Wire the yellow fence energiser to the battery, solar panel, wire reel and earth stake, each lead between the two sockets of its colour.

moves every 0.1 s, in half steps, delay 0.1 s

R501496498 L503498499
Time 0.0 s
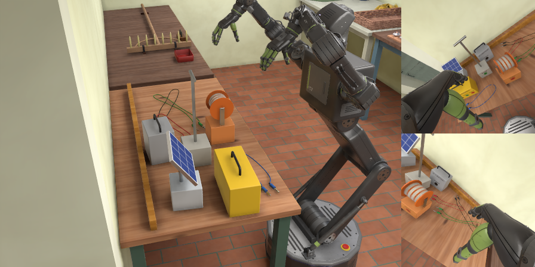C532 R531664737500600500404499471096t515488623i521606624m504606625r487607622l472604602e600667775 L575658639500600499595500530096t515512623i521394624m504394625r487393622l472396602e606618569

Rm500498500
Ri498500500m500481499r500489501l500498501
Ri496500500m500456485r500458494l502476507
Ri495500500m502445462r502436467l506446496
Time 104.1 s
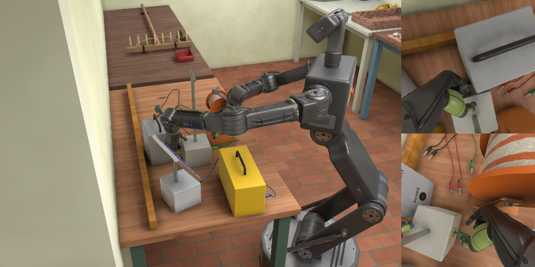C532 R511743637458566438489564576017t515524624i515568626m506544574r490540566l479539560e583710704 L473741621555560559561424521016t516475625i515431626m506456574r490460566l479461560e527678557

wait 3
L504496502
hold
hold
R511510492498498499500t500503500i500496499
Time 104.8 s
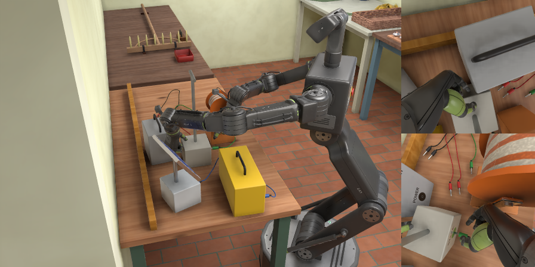C532 R511743637458566438489564576017t515524624i515568626m506544574r490540566l479539560e583710704 L473741621555560559561424521016t516475625i515431626m506456574r490460566l479461560e527678557

R521522483499494497500t501508499i501491498m500500498r500500498l500501498
R526528479500490496500t500503499i500496499m500500499r499500500l500501500
R524530478500490496500t501512497i502488497m500500498r500500498l500500498
R517530479t500502500i500499500m500500501r500500501l500500501
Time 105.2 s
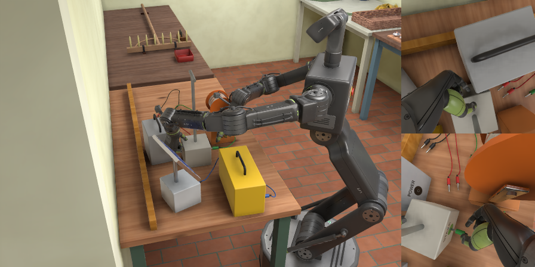C532 R514747635462567437487564576008t516529624i516562624m506544573r490540565l479539559e584712703 L473741621555560559561424521016t516475625i515431626m506456574r490460566l479461560e527678557

R510524483t501509498i501492498m500500499r500501498l500500499
R506512492t499493502i498509502m500500502r500500501l500500501
R504502497r500500501
Rt499492502
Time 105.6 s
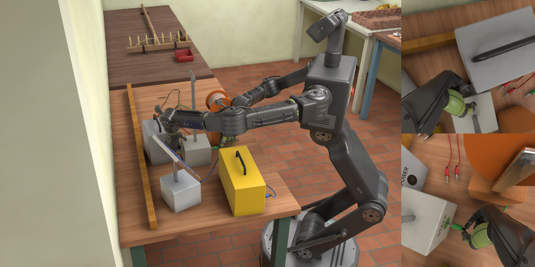C532 R517753631464568436486564575000t516535622i516557623m506543573r490541564l478539558e585715701 L473741621555560559561424521016t516475625i515431626m506456574r490460566l479461560e527678557

Rt500503501i500498501
Rt500506500i500497500
Ri500496500
Rt500506500i501495500
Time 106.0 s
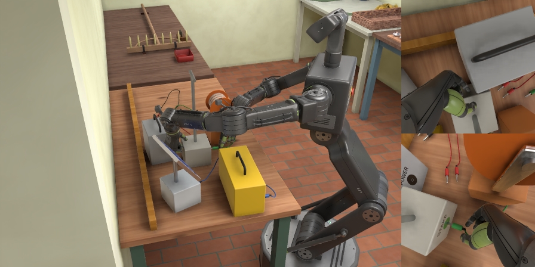C532 R517753631464568436486564575006t515532625i515563625m506544574r490540566l478539559e585715701 L473741621555560559561424521016t516475625i515431626m506456574r490460566l479461560e527678557

hold
Rt500505500i501495500
Rt500506499i500495500
Rt500507500i499500500
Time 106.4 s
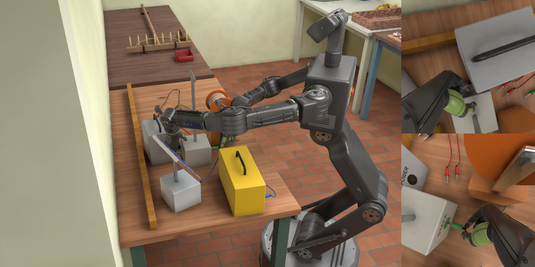C532 R517753631464568436486564575001t515535625i516559626m506544574r490540566l478539559e585715701 L473741621555560559561424521016t516475625i515431626m506456574r490460566l479461560e527678557

Rt501507499
Rt501509499i500500499
Rt502512496i502490497
Rt504527488i505474489m500500497r500500498l501500498
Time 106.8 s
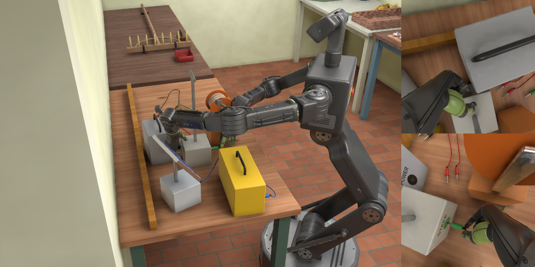C532 R517753631464568436486564575000t514538626i516559626m506544574r490540566l478539559e585715701 L473741621555560559561424521016t516475625i515431626m506456574r490460566l479461560e527678557

Rt506540477i508461478r500500497
Rt508544473i509459473m500500497l501500497
Ri509461474m500500497r500500497
Rm500500497r500500497l501500498
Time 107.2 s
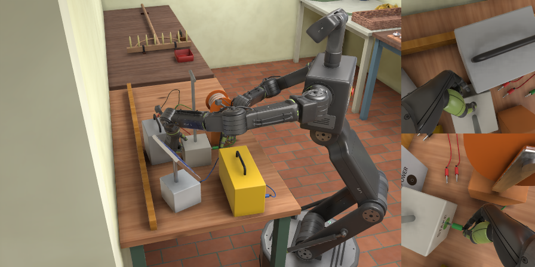C532 R517753631464568436487564575000t513541624i516555625m506544572r490540563l479539557e585715701 L473741621555560559561424521016t516475625i515431626m506456574r490460566l479461560e527678557

Rt508542474m500500497l500500498
Rm500500497r500500497l500500498
Rm500500497l500500498
R502496501m500500497r500501497l500501498
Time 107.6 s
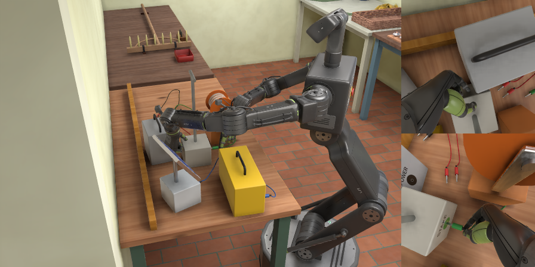C532 R517753631464568436487564575000t513542624i516555625m506544568r490540560l479539555e585715701 L473741621555560559561424521016t516475625i515431626m506456574r490460566l479461560e527678557

R500496500m500500497l500501498 L508496502
R496496500m500500497 L510496502
R490498498m500501498r500501499l500501499e491488496 L510498502
R484498497m500501498l500501499e486480496 L510498502
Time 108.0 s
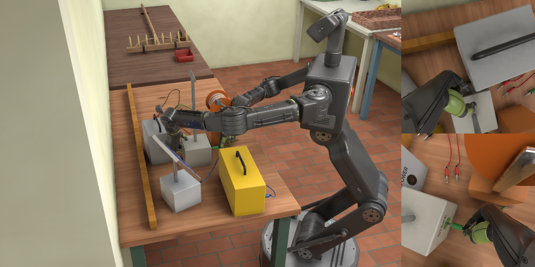C532 R516753631464568436487564575000t513541624i516555625m507544564r490541557l478540552e584715700 L474741621555560559561424521016t516475625i515431626m506456574r490460566l479461560e527677556

R481498498e486480493 L510498502
R479496497r499501499l500501499e486480491 L512498503
R476496500e486480491 L514500502
R474496499r499501499e485478489 L516502503i499503499
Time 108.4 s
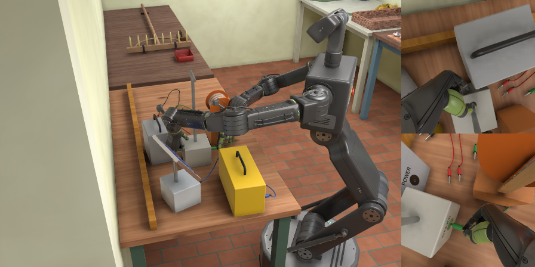C532 R514753630465568436487565575000t513541624i516555625m507545563r490542557l478541551e582711700 L475740621554560559562424521017t516475625i515429626m506456574r490460566l479461560e527677555

R475496497e485478489 L517502506i499505499
R476494500e487480490 L519502507
Rt511535478r500501500 Li499508499
Rt511532479i508463476 Li500510498
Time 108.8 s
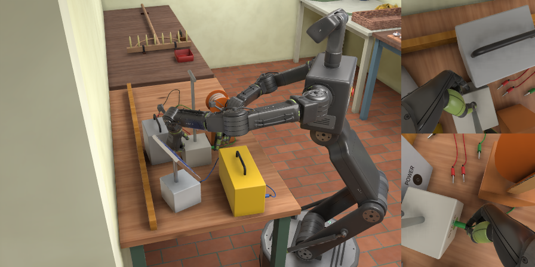C532 R510754629465568436487565575000t509550621i517553624m507545562r489542556l478542551e580707698 L475740621553561559562425521019t516475625i515425626m506456574r490460566l479461560e528676554

Li500512498
Li500513498
Rt512531480 Li500514498
R487490500 L521506508i500515498
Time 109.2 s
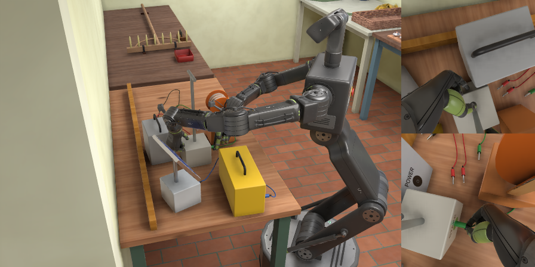C532 R510754629465568436488565575000t508551620i517554624m507545562r490543556l478542551e579707698 L475740621553561559563425521019t516475625i515425626m506456574r490460566l479461560e528676553

R485490499e489484490 L527506508i501516497
R483488499e490480493 L531506510i501517497
R484488497 Li501519497
Li501521496
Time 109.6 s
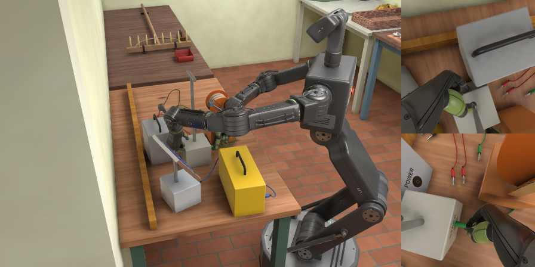C532 R509754630465569436488564576000t508551620i517554624m507545562r490543556l478542551e579705698 L475740621552562559564426522020t516475625i515424626m506456574r490460566l479461560e528676552

Li502522496
Li502524495
R490490498t512528483i508465478m500500501l500500501 L521508512i502525495
R500492500t509514493i504477489m500500503r500498503l500500502 L503508508i502526494
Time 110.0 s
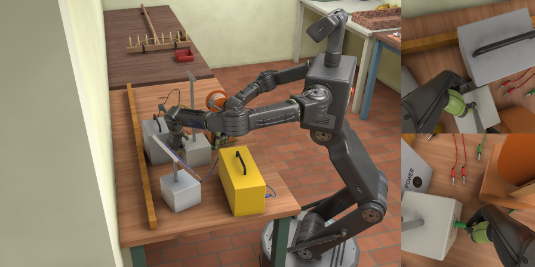C532 R509754630465569436488564576000t508552620i517554624m507545562r490543556l478542551e579705698 L475740621552562559564426522020t516475625i515424626m506456574r490460566l479461560e528676552

R506494501t507487503i500502500m500497507r500497508l501497505 L495506506i503526494
Rt505474504i498515501m500498510r500498505l501497507 L497500507i503523494
R503494499t506471504i497517501r500499503 L502496505i502516495
Rt504480502i498516501m500500505r500500502l501500504 L505496504i501509497
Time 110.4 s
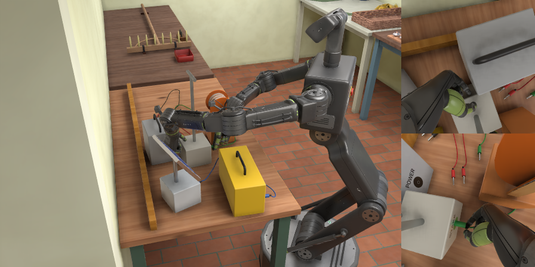C532 R509754630464567436487565575002t513535623i516561625m507543571r490540562l478539557e579706699 L472741620554560558562424521011t516475625i516442623m506456574r490460566l479461560e527677556

R506494505t502494500i500506500 Li500504498
R507484514501500503500t500501500i501500500r500500502 Li500501499
R508474520500504504500i500497500r500500502 Li499498500
R511474519498506508500 Li499496501
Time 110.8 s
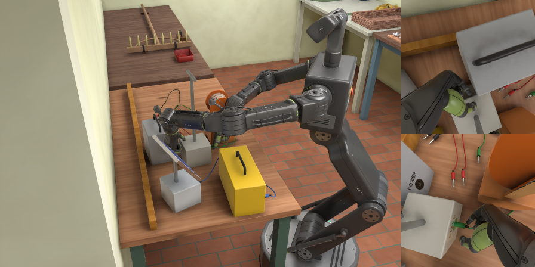C532 R510751631463567436486564576018t515524624i515571625m507543574r490540564l479539559e580705701 L472741621555560559561424521010t516475625i517444622m506456574r490460566l479461560e527678557

R511480514498506508500 Li499494502
R508490506498504504500r500500501 Li498493502
R504496502 Li499493502
Li499493501
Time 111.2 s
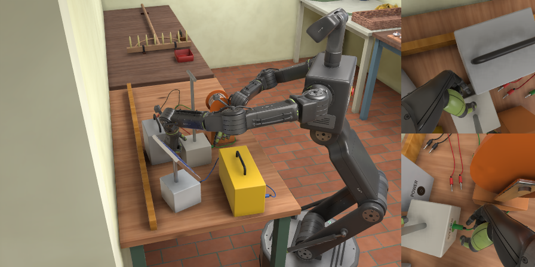C532 R511748634458565437486564575016t515525624i515569625m507543574r490540566l479539560e581705704 L472741621555560558561424521013t516475625i515438624m506456575r490460566l479461560e527678558

hold
hold
R507480494 L502476496
R512462488 L501454489
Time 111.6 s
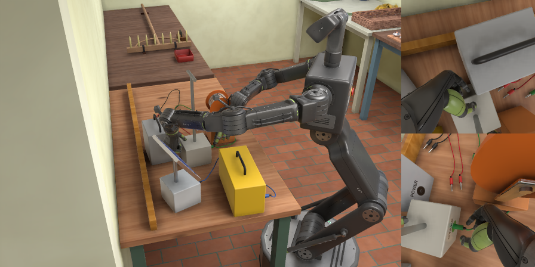C532 R511748634458565437486564575016t515525624i515569625m507543574r490540566l479539560e581705704 L472741621555560558561423521016t516475625i515432625m506456575r490460566l479461560e527678558

R518446484502498501500e486474496 L498434481e501468494
R524438487504496502500e487468500 L496420476e502462492
R539430501507492503500e494464517 L492412474e504464497
R555426519509486504500e503462535 L492414474
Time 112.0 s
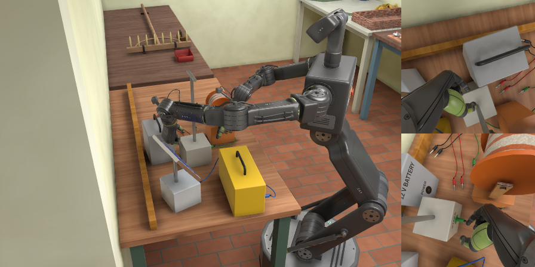C532 R515736631459566437484563576016t515525624i515569625m507543574r490540566l479539560e579700704 L471726616555560559561424521016t516475625i515432625m506456575r490460566l479461560e527672555

R562426532511482505500e510462545 L494432480
R564424537513480506500e512458545 L497450488
R563426539514480507500e513454546 L501474494
R559430544515478510500
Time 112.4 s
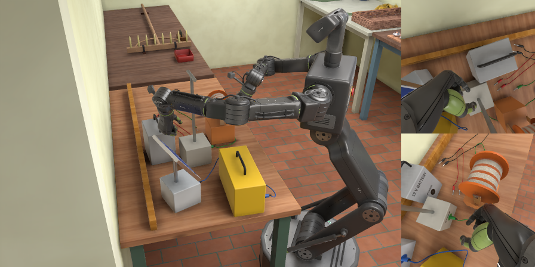C532 R528720637464570438471555579016t515525624i515569625m507543574r490540566l479539560e580692713 L469713612555560559561424521016t516475625i515432625m506456575r490460566l479461560e528665555

R547440551517474510500
R535452557520472509500
R522464561520472509500
R512470563519474511500
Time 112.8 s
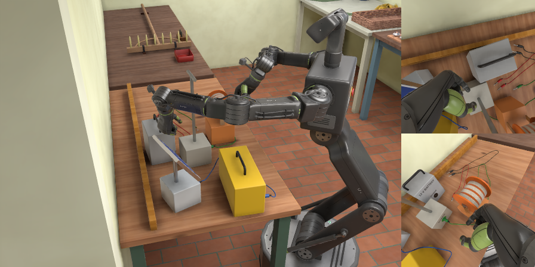C532 R538708649470575442452541578016t515525624i515569625m507543574r490540566l479539560e586683725 L469713612555560559561424521016t516475625i515432625m506456575r490460566l479461560e528665555

R507476565521474512500
R504482566521474512500
R501484567521474512500
R499486568523476513500e557486547
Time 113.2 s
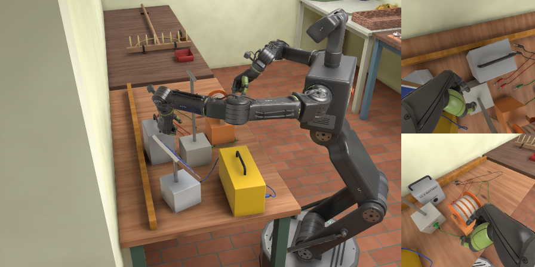C532 R538704663474581448434524572016t515525624i515569625m507543574r490540566l479539560e596679736 L469713612555560559561424521016t516475625i515432625m506456575r490460566l479461560e528665555

R496490569524478514500
R496494569523478513500
R497496558519482511500
R499496544515488510500
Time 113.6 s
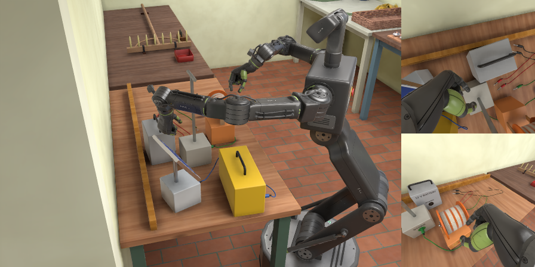C532 R537703679473587458422506562016t515525624i515569625m507543574r490540566l479539560e609677745 L469713612555560559561424521016t516475625i515432625m506456575r490460566l479461560e528665555

R500498522509494504500
R501498507
hold
hold
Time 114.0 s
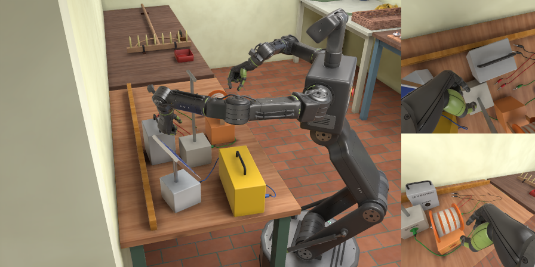C532 R537703683473588462419500559016t515525624i515569625m507543574r490540566l479539560e613677748 L469713612555560559561424521016t516475625i515432625m506456575r490460566l479461560e528665555

hold
hold
B501496503
B502491509
B503484517
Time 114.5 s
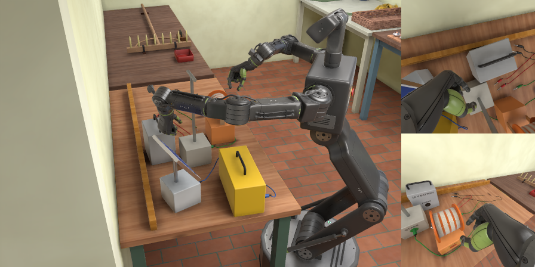C532 R536703683473589462418500558016t515525624i515569625m507543574r490540566l479539560e612677750 L469713611554560559561423521016t516475625i515432625m506456575r490460566l479461560e529665555

B504477523
B505470529
L505496504 B507464534
B509459540
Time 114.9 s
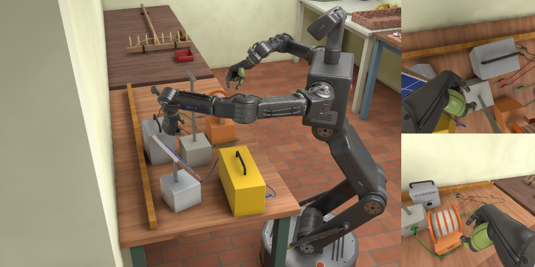C532 R535703686476588460415500552016t515525624i515569625m507543574r490540566l479539560e608677756 L473713610550560563559424526016t516475625i515432625m506456575r490460566l479461560e535665557

B510454545
B511449550
B512445554
R503498504 B513441558
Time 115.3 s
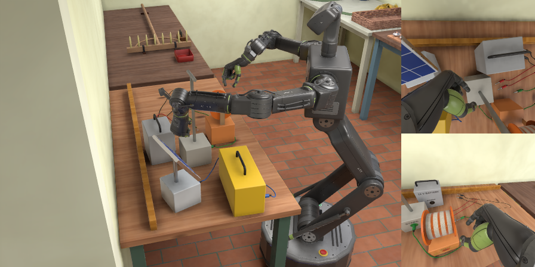C532 R531703692482588457408500539016t515525624i515569625m507543574r490540566l479539560e593677771 L480713608540560569555424534016t516475625i515432625m506456575r490460566l479461560e549665565

B514438561
B514436564
B515434566
B516432567
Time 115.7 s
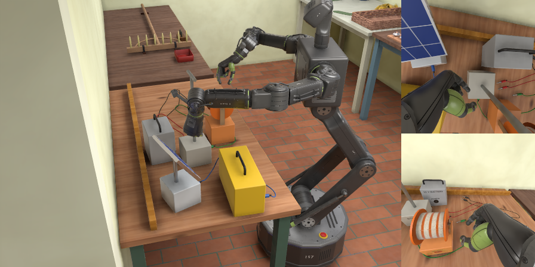C532 R524703699490588454402500521016t515525624i515569625m507543574r490540566l479539560e572677788 L491713607526560576548424544016t516475625i515432625m506456575r490460566l479461560e566665577

B516431568
B516431568
B516432567
B516434566
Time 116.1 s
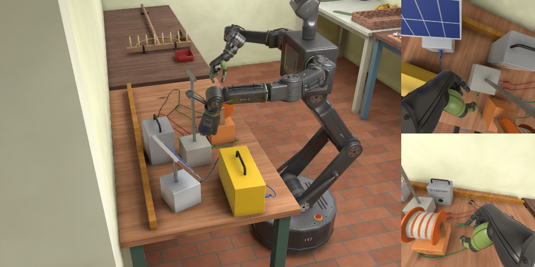C532 R516703705500588453400500501016t515525624i515569625m507543574r490540566l479539560e544677801 L502713608510560580537424553016t516475625i515432625m506456575r490460566l479461560e582666594

B515436564
B514438562
B513441559
B512445555
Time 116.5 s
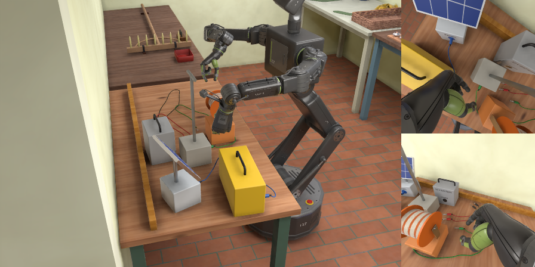C532 R507703709509588454402500481016t515525624i515569625m507543574r490540566l479539560e515677809 L512713611495560580527424559016t516475625i515432625m506456575r490460566l479461560e594665613

B511449550
B510453545
B508459540
B507465535
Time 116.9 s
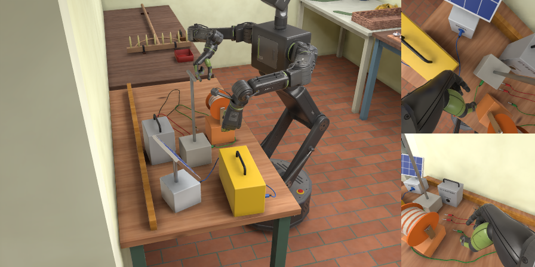C532 R500703711516588456406500467016t515525624i515569625m507543574r490540566l479539560e492677811 L520713615483560578517424562016t516475625i515432625m506456575r490460566l479461560e600665629

B506471529
B504476523
B503483517
B502490510
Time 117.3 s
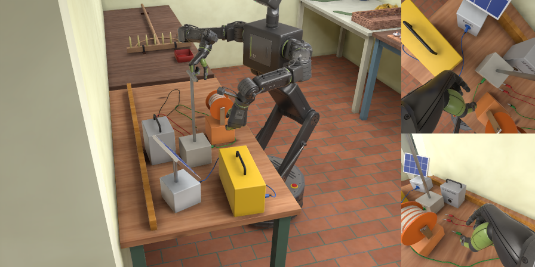C532 R495703711519588457409500459016t515525624i515569625m507543574r490540566l479539560e479677810 L523713618476560577512424563016t516475625i515432625m506456575r490460566l479461560e603665639

hold
hold
hold
hold
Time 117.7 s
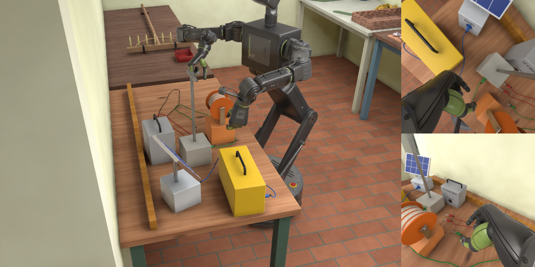C532 R495703711520588458409500458016t515525624i515569625m507543574r490540566l479539560e476677810 L524713618476560576512424563016t516475625i515432625m506456575r490460566l479461560e603665641

hold
hold
hold
hold
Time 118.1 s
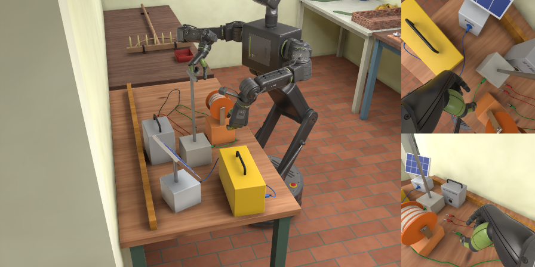C532 R495703711520588458409500458016t515525624i515569625m507543574r490540566l479539560e476677810 L524713618476560576512424563016t516475625i515432625m506456575r490460566l479461560e603665641

R501500503
R496516500
R489538495t500501500i500499500
R480562491
R473580487
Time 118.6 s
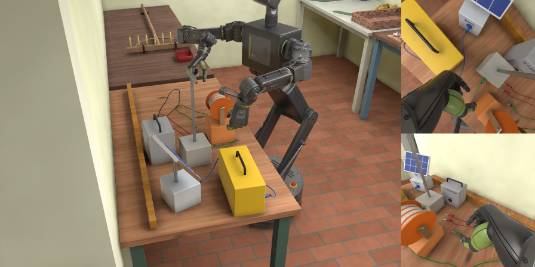C532 R494707710520588458409500458016t515525624i515569625m507543574r490540566l479539560e476680810 L524713617476560576512424563016t516475625i515432625m506456575r490460566l479461560e603665641

R468590487
R469594485t500501500i500498500e506546505
R469594485i500499500e507540499
R470592484i500499500e509542495
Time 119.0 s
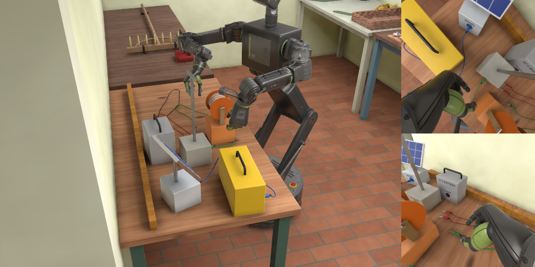C532 R487726707520589458409500458015t515525624i515568625m507543574r490540566l479539560e477690811 L524713618476560576512424563016t516475625i515432625m506456575r490460566l479461560e603665641

R475590484497500501500e511544492
R479584483
R490564484
R500540487500500500500
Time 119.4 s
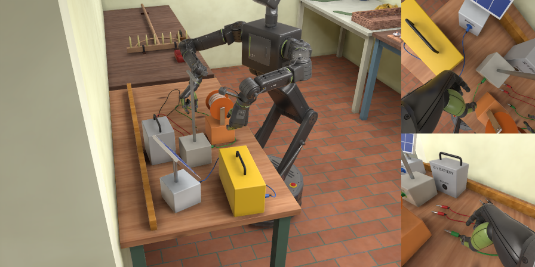C532 R481747703520588458409500458014t515526624i515567625m507543574r490540566l479539560e479699809 L524713617476560576512424563016t516475625i515432625m506456575r490460566l479461560e603665641

R505518494
R503504499
hold
hold
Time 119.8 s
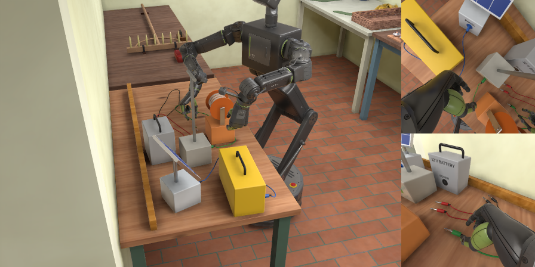C532 R481753700520588458409500458014t515526624i515567625m507543574r490540566l479539560e481702807 L524713617476560576512424563016t516475625i515432625m506456575r490460566l479461560e603665641

R507512494i500499500
R513528486500498500500t500505499i500495499m500501499r500500499l500500499
R516536485t500501500i500499500m500501500r501500500l500499500
R512532488t500506499i501494499r500500499l500500499
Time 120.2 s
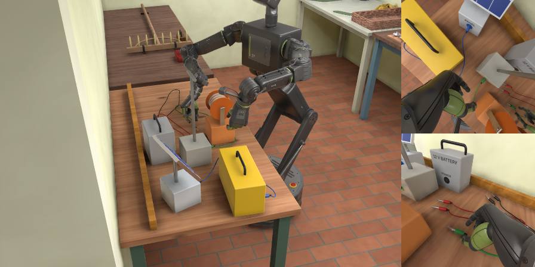C532 R483757698520589458410500457011t515528624i515565625m507543573r490540566l479539559e481705805 L524713617476560576512424563016t516475625i515432625m506456575r490460566l479461560e603665641

R509528491t500499500i500501500r500500501l500500501e507514486
R506522492e504508486
R504512497
hold
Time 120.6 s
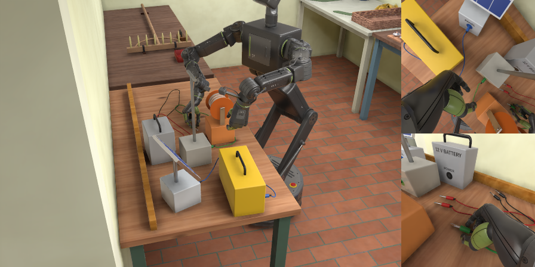C532 R485762696520588458410500457010t515529624i516564625m507544574r490540566l479539560e483708802 L524713617476560576512424563016t516475625i515432625m506456575r490460566l479461560e603665641

R501504503
Rt500503499i500496499m500500499r500500499l500500499
Rt500509498i501491498m500500497r500500497l500500497
Rt501516496i502484495l501500497
Rt501518494i503483494m500500497r500500497
R500490504t501516494m500500497r500500497l501501497
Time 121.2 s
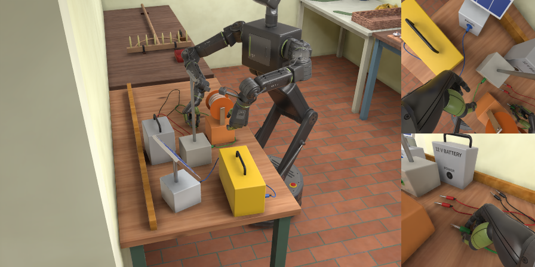C532 R485763696520588458410500457002t516534623i516558623m507544571r490540564l479539558e483708802 L524713617476560576512424563016t516475625i515432625m506456575r490460566l479461560e603665641

R500476504t501517494i503485494m500500497r500500497
R499460502t501513496i502487495m500500497r500500497
R501452503t500506499i500493498m500500497r500500497l500500498
R501458503t500504499i500496499m500500497l500500498
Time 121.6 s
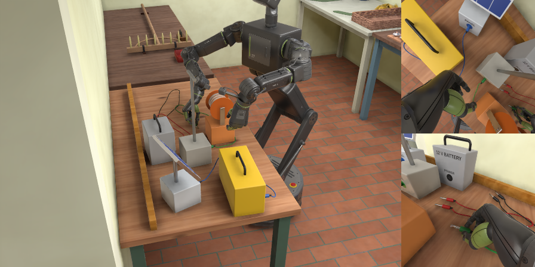C532 R485759696520589458410500457001t516536622i517558624m507544568r490540561l479540555e482706802 L524713617476560576512424563016t516475625i515432625m506456575r490460566l479461560e603665641

R501470503m500500497r500501497l500500498
R499482502t501507499i501494499m500500497l500501498
R501492503m500501498
Rr499501499
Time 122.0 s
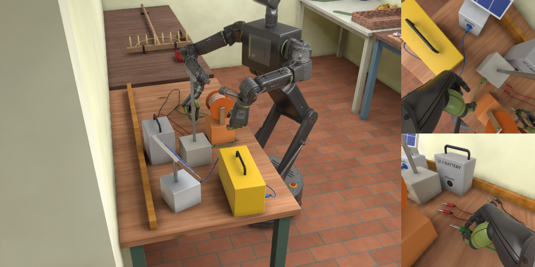C532 R485752696520589458410500457002t516535623i516559624m507544564r490541558l479540552e481704802 L524713617475560576512424563016t516475625i515432625m506456575r490460566l479461560e603665641

Rt501508498i501491497l500501499
R501498503500496500500r500501499 L500494504
R505496504501488498500r500502499e495486506 L500484504
R509492509501478498500 L501474503
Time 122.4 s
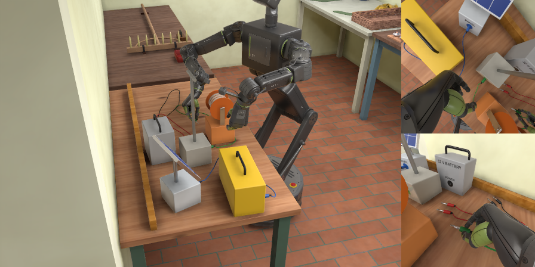C532 R485752696521589458410500456001t516535624i516559625m507545563r490542557l478542551e481703802 L524713617476560576512424563016t516475625i515432625m506456575r490460566l479461560e603665641

R513490510504470497500 L501470503
R515492511506466496500 L502470505
R515490510505464498500 L502480505
R515492510505462498500 L501492503
